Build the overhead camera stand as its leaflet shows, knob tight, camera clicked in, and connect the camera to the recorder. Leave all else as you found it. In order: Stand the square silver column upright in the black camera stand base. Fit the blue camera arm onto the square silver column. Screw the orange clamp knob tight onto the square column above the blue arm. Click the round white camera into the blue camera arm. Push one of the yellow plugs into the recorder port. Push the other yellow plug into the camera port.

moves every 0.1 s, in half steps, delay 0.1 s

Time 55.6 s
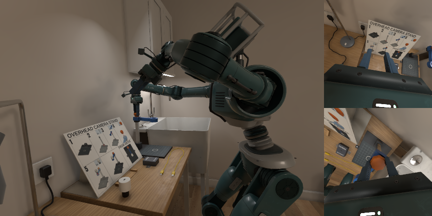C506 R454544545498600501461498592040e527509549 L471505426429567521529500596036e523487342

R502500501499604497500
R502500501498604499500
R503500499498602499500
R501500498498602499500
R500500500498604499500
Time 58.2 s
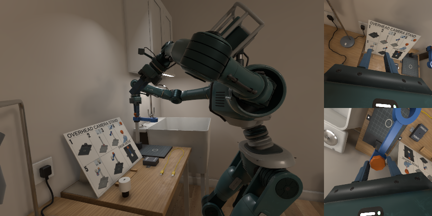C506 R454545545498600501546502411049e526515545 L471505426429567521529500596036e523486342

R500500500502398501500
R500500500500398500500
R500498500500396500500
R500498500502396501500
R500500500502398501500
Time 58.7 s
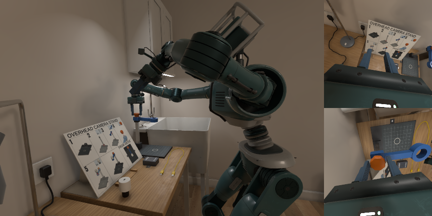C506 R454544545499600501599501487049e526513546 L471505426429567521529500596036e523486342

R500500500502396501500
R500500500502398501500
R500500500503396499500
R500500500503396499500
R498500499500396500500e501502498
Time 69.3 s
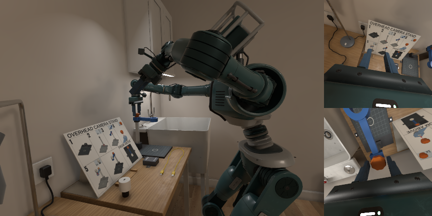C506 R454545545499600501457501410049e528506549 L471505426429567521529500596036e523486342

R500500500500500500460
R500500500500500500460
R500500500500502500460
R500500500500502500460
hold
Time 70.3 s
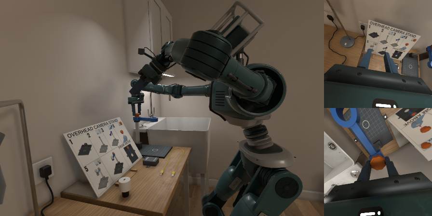C506 R454545545499600501430500428040e528506549 L471505426429567521529500596036e523486342

R502502501500606500500
R502502501500606500500
R501502503500606500500e495510496
R501502503501606498500
R502502501499606497500
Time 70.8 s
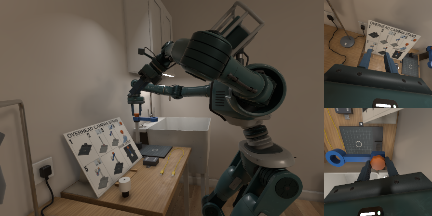C506 R454545545498600501402498520040e528508549 L471505426429567521529500596036e523486342

R502502501499604497500
R502502501499606497500
R502502501499606497500
R502502501499606497500
R502502501499606497500
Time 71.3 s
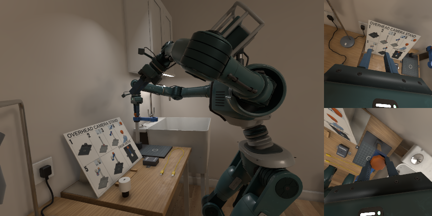C506 R454545545498600501464499593040e528509549 L471505426429567521529500596036e523486342

R503502499499606497500
R503502499499606497500
R502502501499604497500e499512493
R502502501499604497500
R502502501499606497500
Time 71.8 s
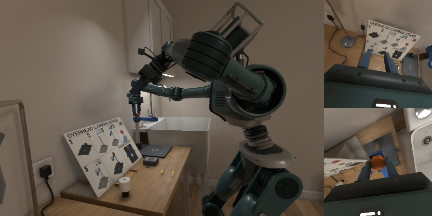C506 R454545545498600501559501581040e527511548 L471505426429567521529500596036e523486342

R502502501499606497500
R503502499499606497500
R503502499499606497500
R502502501499606497500
R502502501499606497500
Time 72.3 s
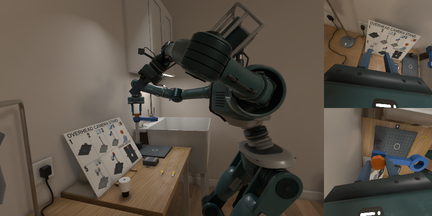C506 R454545545497600501600503494040e527513547 L471505426429567521529500596036e523486342

R502502501499606497500
R502502501499610497500
R502502501498586499500
R504502502498546499500
Re500510496
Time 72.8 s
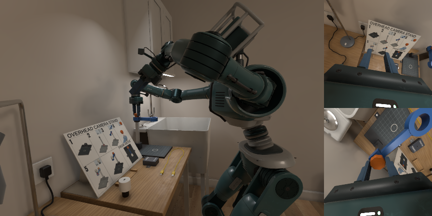C506 R454545545498600501562502422040e526514546 L471505426429567521529500596036e523486342

hold
hold
hold
R502502501501502498513
hold
hold
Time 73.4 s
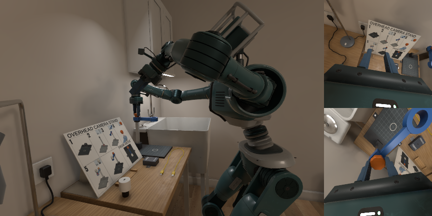C506 R454545545498600501560502420040e526515545 L471505426429567521529500596036e523486342

R498498499
hold
hold
hold
hold
R501474498500498500500
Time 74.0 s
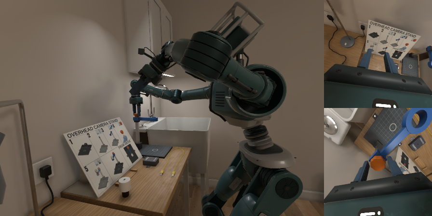C506 R454545545499600501559502419052e526515545 L471505426429567521529500596036e523486342

R498452495501492498516
R490458487506470496500
R480478481514446493500
R473490471519430491500
R472496462519418491500
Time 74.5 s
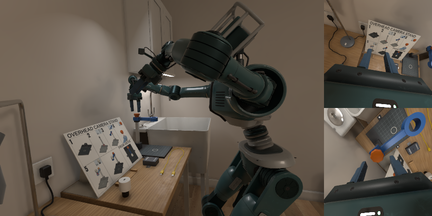C506 R452537543501600506576503435069e522507539 L471505426429567521529500596036e523486342

R476506444520414493500
R481514425522416498500
R490526405521420502500
R496532394517428505500
R502538386515436506500
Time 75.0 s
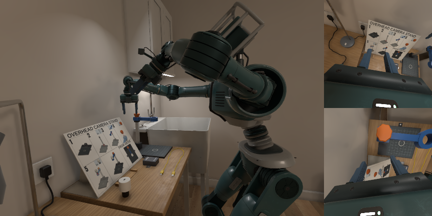C506 R446539528495597525600505500068e519508531 L471505426429567521529500596036e523486342

R505540383514440508500
R507540384511444509500
R510542383511446509500
R510542383511446509500
R508540382511446511500e495530461
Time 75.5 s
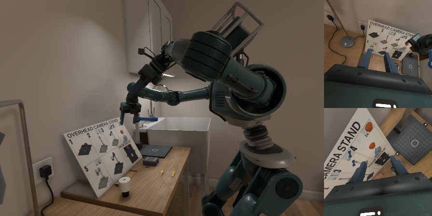C506 R448551493470591529579507562068e518518527 L471505426429567521529500596036e523486342

R508540382511446511500
R509540380511446509500
R513540382509446510500
R516542383508444512500
R523546382507440514500
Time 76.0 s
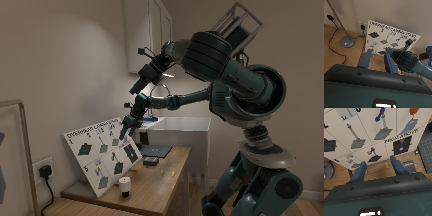C506 R450562460449585517537503593068e517524515 L471505426429567521529500596036e523486342

R531548383505438515500
R539550391500436515500
R547552398498436516500
R541554411498442516500
R528556427497452512500
